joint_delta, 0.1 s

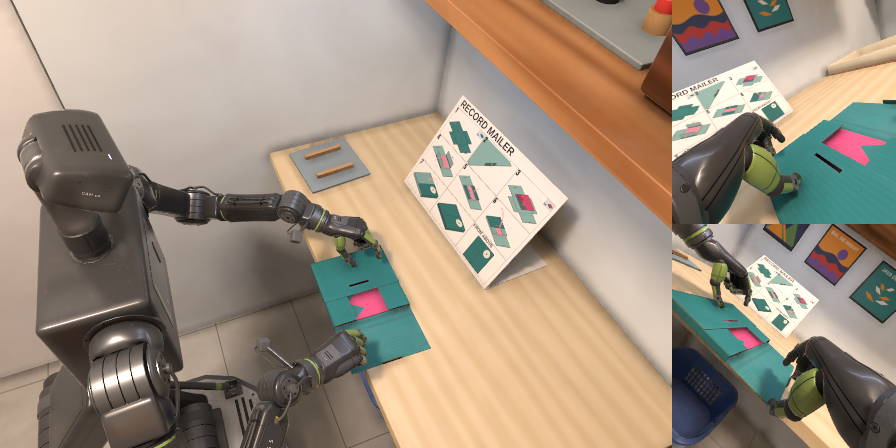R joints 6 52 -35 135 -1 -48 51, 427 -153 48, 47 17 -86, 82 29 50, 37, tips 15 11 124, 15 82 125, 6 43 74, -10 40 67, -21 39 60. L joints 25 29 -32 105 35 -42 19, 550 75 48, 33 -42 -85, -83 31 -47, 35, tips 16 -13 124, 15 -82 125, 6 -43 74, -10 -40 66, -21 -39 59. Torso joints 422. Base. Camera 226 -638 1062, 22 63 -75, 94 -34 -1

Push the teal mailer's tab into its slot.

R502500499499503499499501t500500501i500500500m500500500r499500500l500500500 L499500499498500503498505t497505500i500500500m500500500r500500500l500500500 B500500500
